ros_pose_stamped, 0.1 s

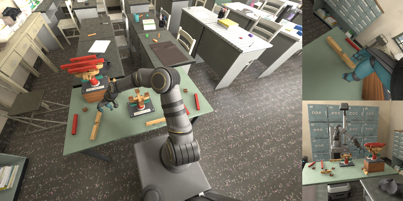R 444 311 137, -2 0 -100, 15 99 -1, 46, tips 13 10 104, 18 69 105, 3 69 105. Base. Head -17 55. Camera 9 138 766, 55 -17 -82, -30 -96 0
pose: {position: {x: 0.4435, y: 0.3109, z: 0.1367}, orientation: {x: -0.076, y: -0.997, z: 0.003, w: 0.009}}
gripper: {position: 0.0462}
thumb: {thumb_x: 0.0130, thumb_y: 0.0100, thumb_z: 0.1044}
index: {index_x: 0.0178, index_y: 0.0686, index_z: 0.1049}
middle: {middle_x: 0.0033, middle_y: 0.0690, middle_z: 0.1051}
base: {forward: 0.0000, left: 0.0000, turn_left: 0.000}
head: {pan: -0.300, tilt: 0.958}

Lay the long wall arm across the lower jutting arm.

pose: {position: {x: 0.4459, y: 0.3728, z: 0.1040}, orientation: {x: -0.115, y: -0.993, z: 0.001, w: -0.001}}
gripper: {position: 0.0466}
thumb: {thumb_x: 0.0124, thumb_y: 0.0100, thumb_z: 0.1044}
index: {index_x: 0.0178, index_y: 0.0684, index_z: 0.1049}
base: {forward: 0.0000, left: 0.0001, turn_left: 0.000}
